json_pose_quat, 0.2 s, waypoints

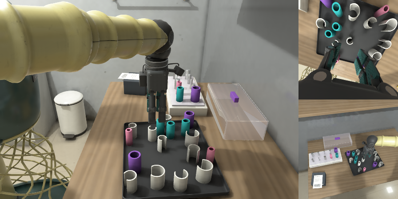R 615 -284 154, 1 1 -100, -10 -100 -1, 51. Base. Camera 488 -894 526, 15 87 -47, 99 -17 0
{"arm": {"position": [0.615, -0.284, 0.154], "rotation": [0.005, -0.999, 0.048, -0.003], "gripper": 0.051}, "base": [0.000, 0.000, 0.000]}

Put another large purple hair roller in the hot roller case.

{"arm": {"position": [0.580, -0.321, 0.153], "rotation": [0.002, -0.999, 0.048, 0.001], "gripper": 0.052}}
